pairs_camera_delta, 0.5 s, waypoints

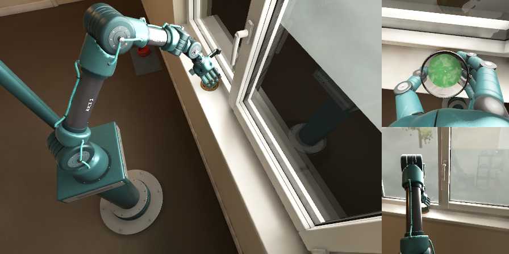R 101 -265 1064, 43 27 86, 44 77 -46, 71, tips 0 -47 144, 35 29 146, 12 42 147, -12 43 147, -35 35 146. Camera 851, -1 -50 -86

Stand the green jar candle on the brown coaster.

position x=+0 y=+1 z=+0 rotation rx=+0.1 ry=+0.0 rz=+0.0 grip=+5 thumb thumb_x=+0 thumb_y=-3 thumb_z=+0 index index_x=+0 index_y=+4 index_z=+0 middle middle_x=+0 middle_y=+4 middle_z=+0 ring ring_x=+0 ring_y=+4 ring_z=+0 little little_x=+0 little_y=+3 little_z=+0
